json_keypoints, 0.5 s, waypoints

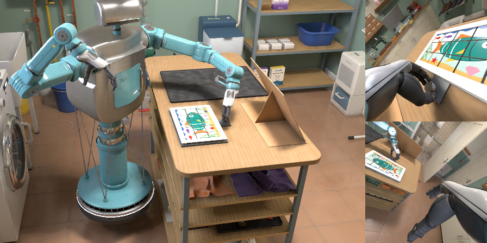R 360 -400 363, 0 0 -100, 92 38 0, 96, tips 15 -12 123, 21 106 124, 4 106 125. L 627 168 38, 0 1 -100, -39 92 1, 31, tips 17 -24 124, 24 -70 125, 7 -70 125. Base. Camera 1395 -1397 1050, -47 72 -52, 83 56 2
{"right": {"points": [360.2, -399.5, 482.9, 306.6, -422.0, 363.0, 413.7, -377.3, 362.8], "thumb": [15.1, -12.1, 123.1], "index": [21.2, 105.7, 124.2], "middle": [4.1, 106.4, 125.3]}, "left": {"points": [626.8, 166.7, 157.9, 616.9, 191.1, 38.1, 636.7, 144.3, 37.7], "thumb": [16.7, -23.9, 123.9], "index": [24.0, -69.7, 124.8], "middle": [6.7, -69.9, 124.6]}, "base": [0.0, 0.0, 0.000]}

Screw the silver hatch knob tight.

{"right": {"points": [360.3, -399.7, 482.8, 306.7, -422.2, 362.9, 413.8, -377.6, 362.7], "thumb": [15.0, -12.0, 123.1], "index": [21.2, 105.6, 124.3], "middle": [4.0, 106.3, 125.3]}, "left": {"points": [626.5, 166.7, 157.7, 600.1, 174.5, 37.8, 651.7, 158.0, 37.6], "thumb": [15.6, -22.3, 124.2], "index": [24.0, -71.4, 125.8], "middle": [6.7, -71.6, 125.6]}}
